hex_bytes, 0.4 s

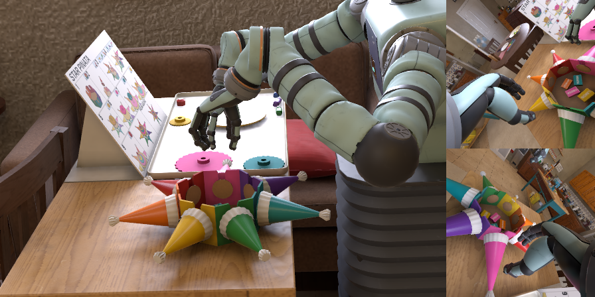R -45 588 1486, -1 100 -1, -61 -1 -80, 52, tips 12 7 105, 17 71 105, 3 72 105. L -40 493 1228, 0 100 0, 95 0 -31, 36, tips 13 -15 105, 18 -64 105, 3 -64 105. Base. Camera 716, -3 38 92, 100 7 0

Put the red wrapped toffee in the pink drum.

54442581C80480DA2D59A8008008008008008008008008008008008008008008008C3800800800800800800800800800800800800
